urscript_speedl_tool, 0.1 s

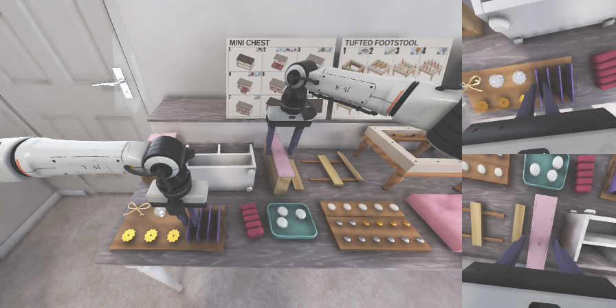R 176 372 428, -1 100 1, -100 -1 0, 72. L -119 451 206, 0 100 0, 100 0 -2, 19. Base. Head 0 42. Camera 491, 0 67 74, 100 0 0

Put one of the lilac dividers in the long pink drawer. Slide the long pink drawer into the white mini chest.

speedl(in_tool([0.000, 0.000, 0.000, 0.00, 0.00, 0.00]), a=5) # right
rq_move(192) # right
speedl(in_tool([0.000, 0.000, 0.000, 0.00, 0.00, 0.00]), a=5) # left
rq_move(255) # left
set_base([0.000, 0.000, 0.00])
set_head([0.00, 0.00])
